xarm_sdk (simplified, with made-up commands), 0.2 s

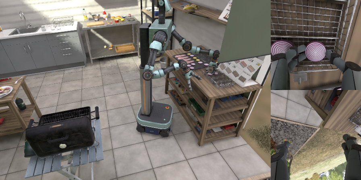R 429 -299 961, 57 0 -82, 46 83 32, 126, tips 0 -75 146, 12 74 147, -12 74 147. L 592 166 825, -12 -7 -99, -86 -48 14, 47, tips 0 32 145, 12 -32 147, -12 -31 147. Base. Camera 339 -1704 1870, -27 77 -58, 95 29 -6
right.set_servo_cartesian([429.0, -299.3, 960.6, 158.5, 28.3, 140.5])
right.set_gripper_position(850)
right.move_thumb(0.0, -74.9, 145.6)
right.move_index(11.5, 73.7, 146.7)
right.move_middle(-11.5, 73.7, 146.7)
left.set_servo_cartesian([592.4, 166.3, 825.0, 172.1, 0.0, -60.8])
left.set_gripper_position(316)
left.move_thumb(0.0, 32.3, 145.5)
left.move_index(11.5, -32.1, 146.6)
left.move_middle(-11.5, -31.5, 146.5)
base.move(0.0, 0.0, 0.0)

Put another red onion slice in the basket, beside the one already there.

right.set_servo_cartesian([429.3, -299.3, 960.5, 158.6, 28.3, 140.5])
right.move_index(11.5, 73.6, 146.8)
right.move_middle(-11.5, 73.6, 146.8)
left.set_servo_cartesian([592.1, 166.1, 824.3, 171.9, 0.1, -60.8])
left.set_gripper_position(334)
left.move_thumb(0.0, 34.2, 145.4)
left.move_index(11.5, -34.1, 146.6)
left.move_middle(-11.5, -33.5, 146.5)
